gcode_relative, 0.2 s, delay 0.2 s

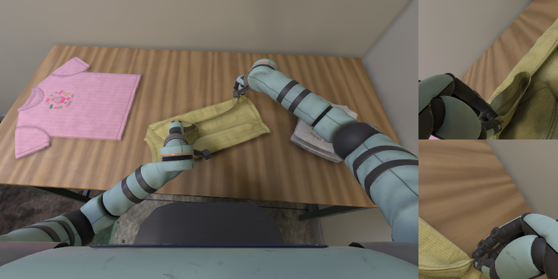R 597 -120 36, -4 -1 -100, 97 26 -4, 0, tips 15 39 102, 22 45 104, 4 45 104. L 407 102 51, 26 10 -96, -93 -22 -28, 0, tips 13 -38 102, 15 -48 105, 3 -45 103. Base. Head 0 58. Camera 97 0 609, 47 0 -88, 0 -100 0

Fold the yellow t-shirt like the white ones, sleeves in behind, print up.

T1 G91 G1 X-2.7 Y-3.7 Z3.8 A0.0 B-1.4 C0.0 S0.0
T1 M100 (thumb) 0.3 1.8 -0.2
T2 G91 G1 X-1.6 Y0.0 Z-0.6 A0.0 B0.0 C0.0 S0.2
